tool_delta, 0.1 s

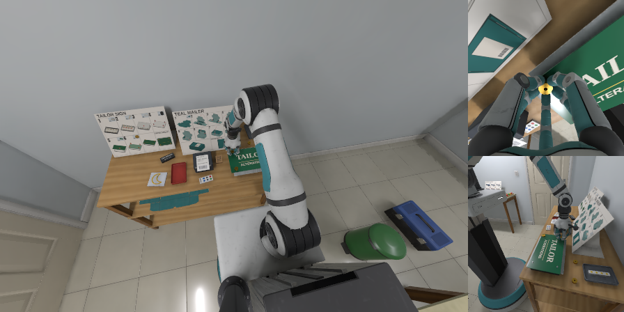R -8 843 622, 0 100 0, 13 0 -99, 21, tips 0 -17 148, 16 -6 146, 11 15 146, -11 16 148, -19 -6 147. Base. Head -11 55. Camera 1713, 0 82 57, 100 0 0

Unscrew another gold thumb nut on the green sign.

R501500500500500501486t500501499i499501499m499499499r500499499l501500499 B500500500
